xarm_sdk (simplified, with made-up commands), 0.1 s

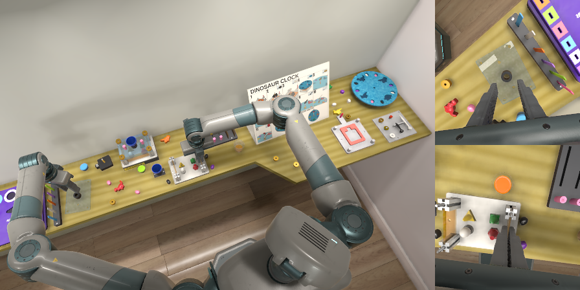R 592 35 904, 0 0 -100, -7 -100 0, 2. L 670 586 935, 0 0 -100, 55 83 0, 42. Base. Camera 61 143 2041, 44 -16 -88, -40 -92 -3
right.set_servo_cartesian([591.6, 34.6, 903.9, -180.0, -0.1, -3.9])
right.set_gripper_position(15)
left.set_servo_cartesian([670.2, 586.0, 935.1, -180.0, 0.0, 146.4])
left.set_gripper_position(280)
base.move(0.0, 0.0, 0.0)

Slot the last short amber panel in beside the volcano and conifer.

right.set_servo_cartesian([591.3, 34.1, 903.9, -180.0, -0.1, -3.9])
right.set_gripper_position(115)
left.set_servo_cartesian([670.4, 585.9, 934.9, -179.9, 0.0, 146.4])
